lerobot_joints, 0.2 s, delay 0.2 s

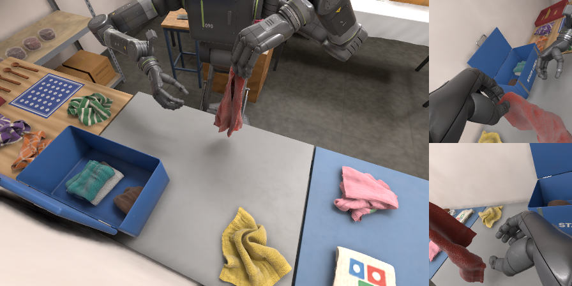R joints 72 50 -71 116 55 -33 97, 501 -24 1021, 0 88 -47, 100 0 0, 34, tips 15 22 125, 21 71 125, 4 72 126, -12 72 122, -27 74 109. L joints 95 48 -52 91 100 -77 -6, 519 170 1185, 13 -24 -96, -58 77 -27, 1, tips 21 -43 122, 20 -61 126, 4 -56 125, -12 -52 121, -28 -55 109. Torso joints 261. Base. Camera 965 214 1514, -53 -14 -84, -25 97 0
{"right_j1.pos": 71.9, "right_j2.pos": 49.9, "right_j3.pos": -70.5, "right_j4.pos": 116.0, "right_j5.pos": 54.9, "right_j6.pos": -32.7, "right_j7.pos": 97.3, "right_grip.pos": 35, "right_thumb_x.pos": 14.6, "right_thumb_y.pos": 22.5, "right_thumb_z.pos": 124.5, "right_index_x.pos": 21.0, "right_index_y.pos": 71.4, "right_index_z.pos": 125.3, "right_middle_x.pos": 3.9, "right_middle_y.pos": 71.6, "right_middle_z.pos": 125.8, "right_ring_x.pos": -12.3, "right_ring_y.pos": 71.6, "right_ring_z.pos": 121.6, "right_little_x.pos": -27.4, "right_little_y.pos": 73.9, "right_little_z.pos": 109.4, "left_j1.pos": 94.8, "left_j2.pos": 47.9, "left_j3.pos": -51.9, "left_j4.pos": 91.5, "left_j5.pos": 100.5, "left_j6.pos": -76.6, "left_j7.pos": -5.6, "left_grip.pos": 1, "left_thumb_x.pos": 21.0, "left_thumb_y.pos": -42.6, "left_thumb_z.pos": 122.1, "left_index_x.pos": 20.0, "left_index_y.pos": -60.6, "left_index_z.pos": 126.0, "left_middle_x.pos": 3.7, "left_middle_y.pos": -56.4, "left_middle_z.pos": 124.7, "left_ring_x.pos": -12.4, "left_ring_y.pos": -52.4, "left_ring_z.pos": 121.3, "left_little_x.pos": -27.6, "left_little_y.pos": -54.5, "left_little_z.pos": 108.9, "t1.pos": 261.1, "forward.pos": 0.0, "left.pos": 0.0, "turn_left.pos": 0.0}

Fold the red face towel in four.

{"right_j1.pos": 71.9, "right_j2.pos": 49.9, "right_j3.pos": -70.5, "right_j4.pos": 116.0, "right_j5.pos": 54.9, "right_j6.pos": -32.6, "right_j7.pos": 97.3, "right_grip.pos": 36, "right_thumb_x.pos": 14.6, "right_thumb_y.pos": 22.2, "right_thumb_z.pos": 124.6, "right_index_x.pos": 21.0, "right_index_y.pos": 70.9, "right_index_z.pos": 125.7, "right_middle_x.pos": 4.0, "right_middle_y.pos": 71.8, "right_middle_z.pos": 125.8, "right_ring_x.pos": -12.4, "right_ring_y.pos": 71.6, "right_ring_z.pos": 121.6, "right_little_x.pos": -27.4, "right_little_y.pos": 73.8, "right_little_z.pos": 109.4, "left_j1.pos": 92.4, "left_j2.pos": 44.7, "left_j3.pos": -48.5, "left_j4.pos": 85.6, "left_j5.pos": 109.3, "left_j6.pos": -81.1, "left_j7.pos": -22.0, "left_grip.pos": 0, "left_thumb_x.pos": 17.4, "left_thumb_y.pos": -54.8, "left_thumb_z.pos": 117.0, "left_index_x.pos": 19.9, "left_index_y.pos": -47.7, "left_index_z.pos": 121.7, "left_middle_x.pos": 4.4, "left_middle_y.pos": -53.0, "left_middle_z.pos": 123.4, "left_ring_x.pos": -12.4, "left_ring_y.pos": -52.3, "left_ring_z.pos": 121.3, "left_little_x.pos": -27.5, "left_little_y.pos": -54.5, "left_little_z.pos": 108.9, "t1.pos": 261.1, "forward.pos": 0.2, "left.pos": 0.0, "turn_left.pos": 0.0}
